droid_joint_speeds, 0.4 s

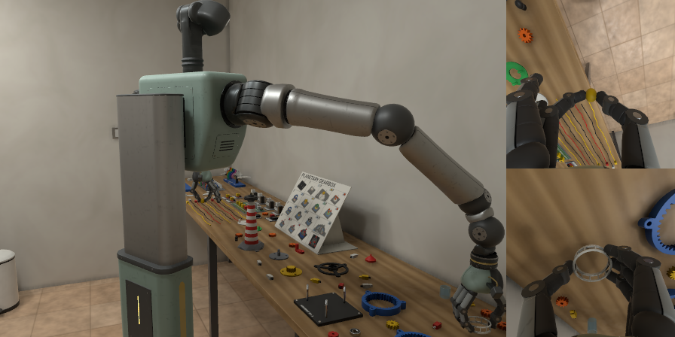R joints 67 80 -123 54 -39 25 -47, 281 -766 59, -1 0 -100, -57 82 0, 50, tips 0 -32 144, 23 28 146, 0 36 147, -23 30 146. L joints 93 59 -120 82 -63 5 60, 526 459 157, 0 0 -100, -59 81 0, 12, tips 0 16 144, 23 -77 145, 0 -13 146, -23 -78 145. Torso joints 843. Base. Camera -830 -944 602, 77 62 -15, 63 -78 -1

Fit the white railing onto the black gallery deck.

[0.54, 0.51, 0.38, 0.95, -0.76, -0.74, -0.02, 0.71, 0.000, -0.020, 0.005, 0.000, 0.012, 0.001, 0.000, 0.012, 0.001, 0.000, 0.009, 0.002, 0.00, -0.01, 0.00, -0.01, 0.00, 0.00, 0.00, 1.00, 0.000, 0.000, 0.000, 0.000, 0.000, 0.000, 0.000, 0.000, 0.000, 0.000, 0.000, 0.000, 0.000, 0.000, 0.000, 0.000]
